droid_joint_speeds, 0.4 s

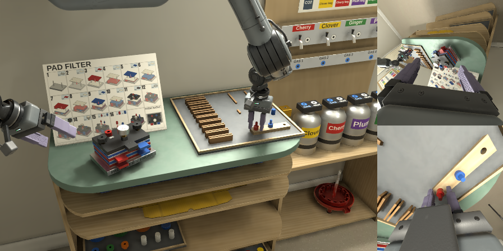R joints -33 21 23 91 -54 -52 65, 172 -459 38, 0 0 -100, -47 -88 0, 32. L joints -51 63 -90 117 57 11 30, -139 175 244, 41 -54 -73, 35 84 -43, 94. Torso joints 737. Base. Camera -954 -77 735, 85 -9 -51, -12 -99 -1

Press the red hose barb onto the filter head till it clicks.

[0.00, 0.00, 0.00, 0.00, 0.00, 0.00, 0.00, 1.00, 0.00, 0.00, 0.00, 0.00, 0.00, 0.00, 0.00, 0.00, 0.000, 0.000, 0.000, 0.000]
